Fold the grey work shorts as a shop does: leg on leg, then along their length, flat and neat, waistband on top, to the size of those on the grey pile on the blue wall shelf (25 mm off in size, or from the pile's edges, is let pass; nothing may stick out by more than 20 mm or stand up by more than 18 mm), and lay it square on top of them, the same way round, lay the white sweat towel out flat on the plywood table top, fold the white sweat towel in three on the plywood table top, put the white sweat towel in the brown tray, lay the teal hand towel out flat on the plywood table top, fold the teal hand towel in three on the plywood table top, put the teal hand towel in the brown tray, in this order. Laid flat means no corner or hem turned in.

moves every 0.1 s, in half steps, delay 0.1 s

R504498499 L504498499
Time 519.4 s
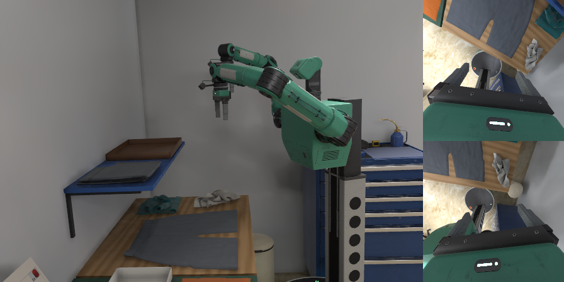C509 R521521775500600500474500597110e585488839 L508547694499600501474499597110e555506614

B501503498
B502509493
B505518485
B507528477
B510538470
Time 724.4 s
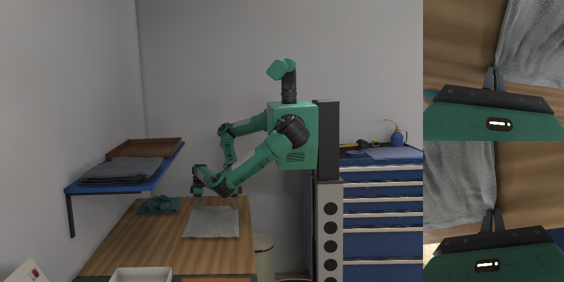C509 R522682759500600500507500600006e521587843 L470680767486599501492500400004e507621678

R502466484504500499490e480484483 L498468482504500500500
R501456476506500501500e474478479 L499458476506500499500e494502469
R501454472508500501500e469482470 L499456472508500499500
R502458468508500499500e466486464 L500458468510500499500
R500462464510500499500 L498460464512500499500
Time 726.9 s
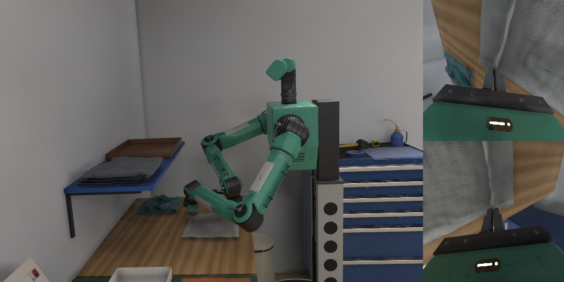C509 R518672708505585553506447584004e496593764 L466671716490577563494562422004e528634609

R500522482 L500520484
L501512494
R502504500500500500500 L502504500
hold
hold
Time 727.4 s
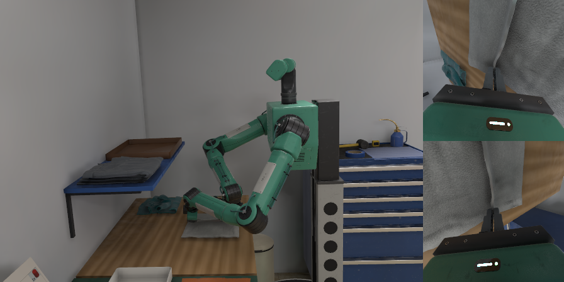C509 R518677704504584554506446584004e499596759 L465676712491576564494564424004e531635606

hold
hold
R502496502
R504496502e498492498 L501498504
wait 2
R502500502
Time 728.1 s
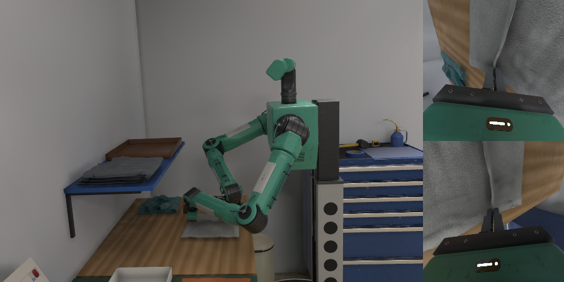C509 R518677704504584554506445584004e498595758 L466676713491576564494564423004e531634607

hold
R502500502 L500500500
R502504498 L500502498
R502506496 L500504496
R504504497 L500504498
hold
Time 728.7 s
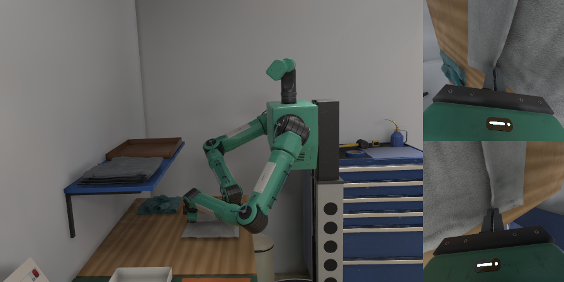C509 R518678704504584554506445584004e499596758 L465677712491576564494564423004e532634606

hold
R502498502500500500520 L502496502500500500520
hold
R502496502 L502496502
L502496502
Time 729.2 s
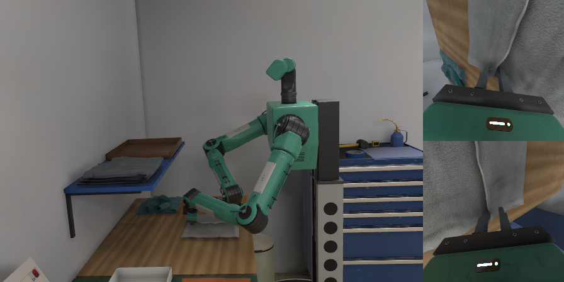C509 R518678704504584554506445584024e499596758 L465677712491576564494564424024e532634607

R500494504 L502496502
L502494502
R502496502
L502496502
hold
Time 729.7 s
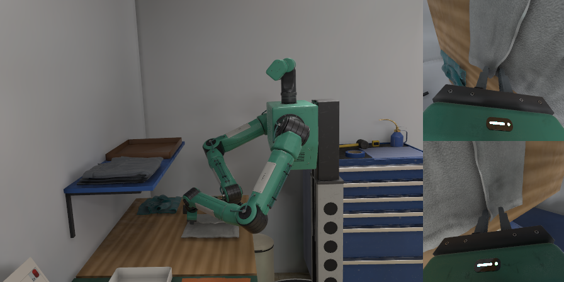C509 R518677704504584555506445583024e499595758 L465676712491576564494564424024e531634606

hold
R500492486 L502494486
R500488470 L502490470
R499484462 L501488460
R498486464 L500488464
R498490480 L501490478
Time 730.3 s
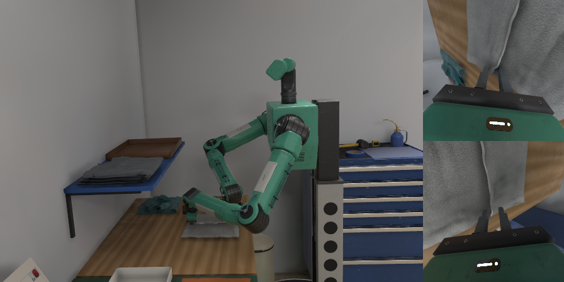C509 R518675699504584555506445583024e499595754 L465675707491576564494564424024e533633603

R501496494
hold
hold
R501494490492500501518 L499492488492500501518
R501488478484500502500 L497484473484500502500
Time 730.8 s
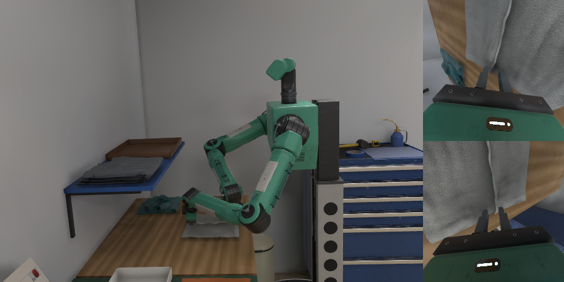C509 R517674696504584555506445584024e500595751 L465674704491576564494564424024e533632600

R500484470478500501500 L493480461475500503500
R501484462473500503500 L493482455471500503500
R499486458469500502500e494494513 L494484453469500502500
R499490458469500502500e494494515 L496488453468500502500
R497494457471500503500 L496494453468500502500
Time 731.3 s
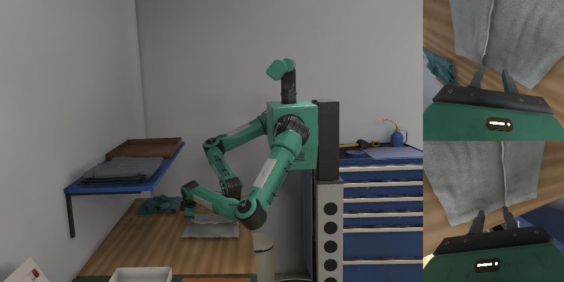C509 R517671687503593536507464593042e499593754 L463670694489587547493547412042e529625597

R499498458471500503500 L493498457469500502500
R499504458474500501500 L493502457469500502500
R499508458478500501500 L495510457468500502500
R497514457480500502500 L495516459468500502500
R497516459480500502500 L496522463469500502500
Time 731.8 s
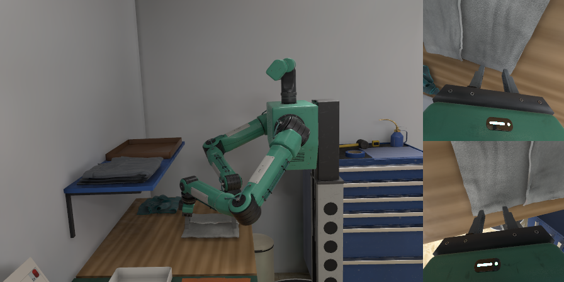C509 R516672675501599513507487599042e499595757 L461670682487597520493520402042e524620596

R498518468482500502500 L497520471476500501500
R501514476486500500500 L498516480482500502500
R501508488e502504498 L501508490490500501500
hold
hold
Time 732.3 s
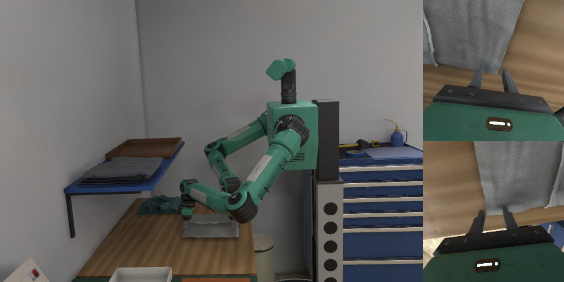C509 R515676667501600500507500600042e500599757 L460675675486599501492500400042e521619598

hold
R500506500 L502506500
R500516498 L500514498
R502522496 L500518498
R502520496 L500518498
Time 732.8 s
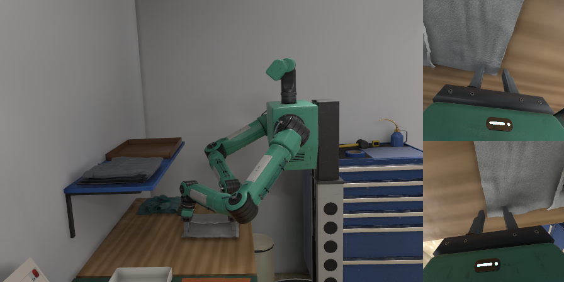C509 R515678667501600500507500600042e501600756 L460677674486599501492500400042e522620598

R502520496 L502518498
R502520496 L502516498
R502512498 L500508498
hold
hold
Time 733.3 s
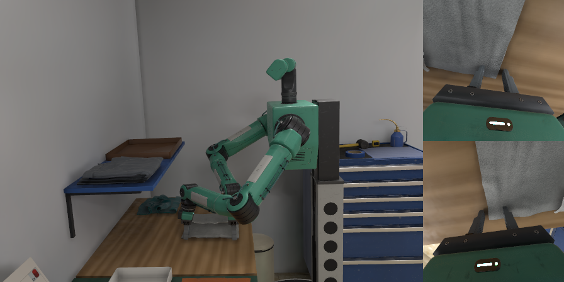C509 R515682666500600501507499600042e502602754 L460681674486599502492501400042e522621598

R502508500498502500497 L502506498498500500497
hold
R502508500498500500497 L502506498498500500497
hold
R502508500496500500497 L500506496498500500497
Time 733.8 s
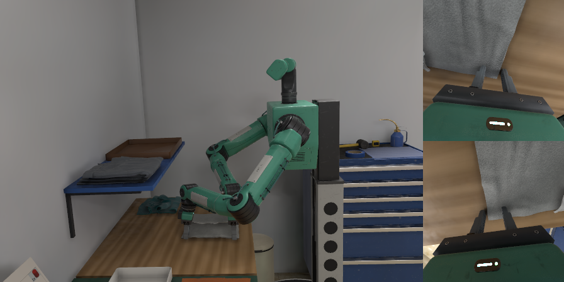C509 R515682666500600502507498600038e502602754 L460681674486599502492501400037e522621598

hold
R502508500498500500497 L500506496496500500497
hold
R502508500498500500497 L502506496498500500497
hold
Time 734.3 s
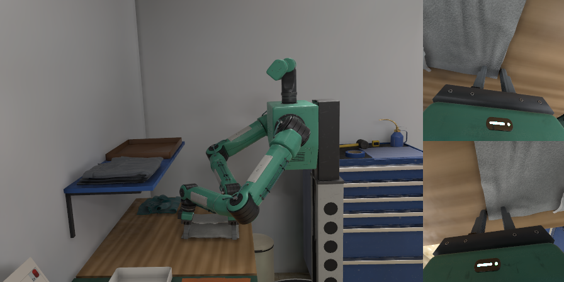C509 R515682666500600502507498600032e502602754 L460681674486599502492501400030e522621598

R502508500496502500497 L502506498498500500497
hold
R502508500498500500497 L500506498498500502497
hold
R502508498498500500497 L500506496498500500497
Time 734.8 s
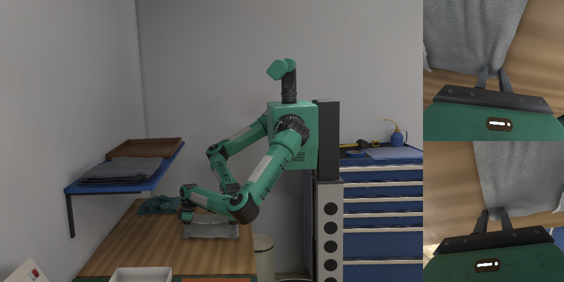C509 R515682666500600501507499600028e502602754 L460681674486599502492501400025e522621598

hold
R502508500498500500497 L502506498498498500497
hold
R502508500498500500497 L502506498498500500497
hold
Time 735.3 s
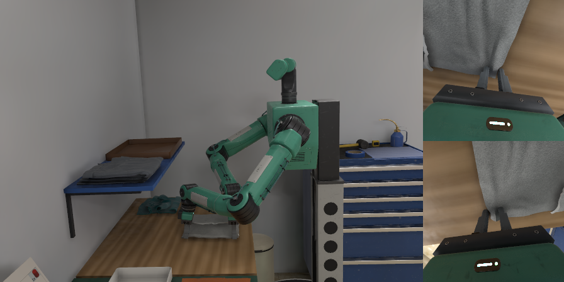C509 R515682666500600501507499600023e502602754 L460681674486599502493501400020e523621598

R502508500498500500497 L502506498498500500497
hold
R500508500498502500497 L500506496498500500497
hold
R502508500498500500497 L502506496498500500497
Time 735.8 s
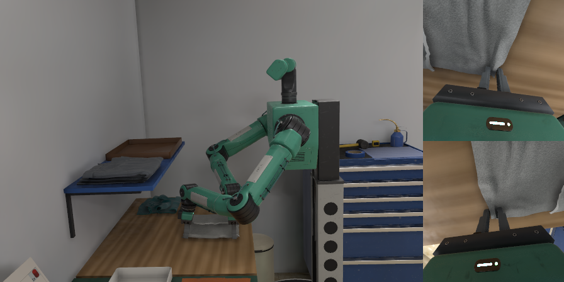C509 R515682666500600501508499600019e502602754 L460681674486599502493501400016e522621598

hold
R502508500498500500497 L502506498498500500497
hold
R502508500498500500497 L500506498498500500497
hold
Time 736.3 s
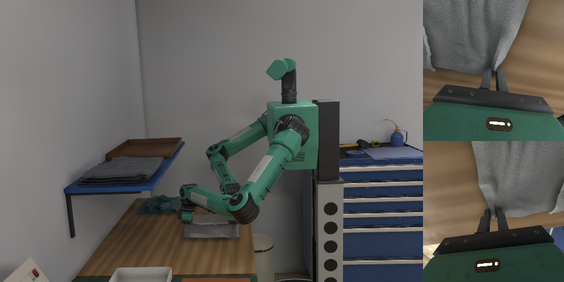C509 R515682666500600501507499600015e502602754 L460681674486599502493501400009e522621598

R502508500498500500497 L500506496498500500497
hold
R502508500498500500497
hold
R502508502498500500497
hold
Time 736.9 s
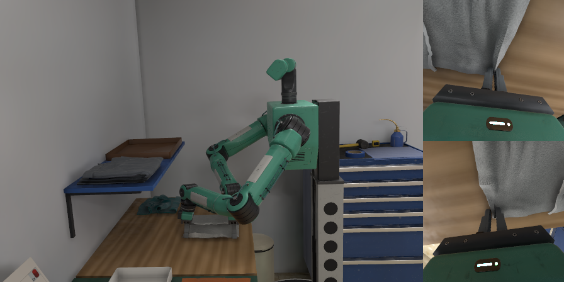C509 R515682666500600501507499600010e502602754 L460681674486599502493501400006e522621598

R502508500498502500497
hold
hold
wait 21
L502506498498500502490
hold
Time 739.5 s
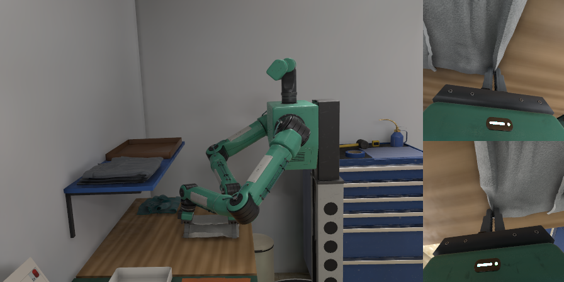C509 R515682666500600500508500600006e502603754 L460681674486599502493501400006e522621598

hold
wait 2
R501492506498500500500 L502492502498500500500
R502476514496500500500e487484521 L503476508496500500500
R503458525494500499490 L504458521494500501500
R504448533492500501500 L506448533492500501500
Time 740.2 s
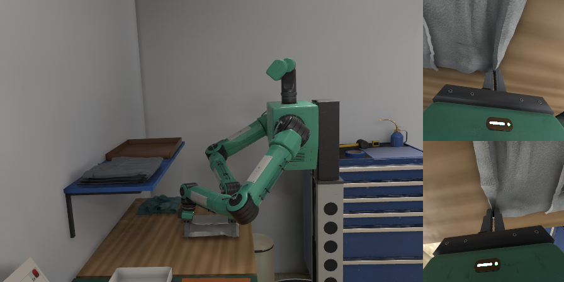C509 R515680667500600499508501600006e501601756 L460679674486599501493499400004e522620598

R505446541488500501500 L505446541490500501500
R505452545486500500500 L505452545490500501500
R504460551486500500500 L504458549488500501500
R506466553484500502500e492484582 L506464553486500500500
R507472555482500502500 L505470555484500502500e449478558
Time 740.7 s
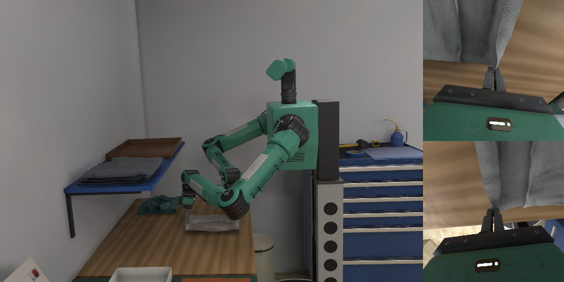C509 R516667677499599489507511599004e497596773 L461666685485599492493491401004e513619607

R507478557480500502500 L505476555482500502500e439456557
R507482561478500501500 L505480557482500502500e436446563
R507486561476500501500 L505484559482500502500e439444569
R507492561476500501500 L507490559482500502500e444446576
R507498559476500501500 L507498559482500502500e452448583
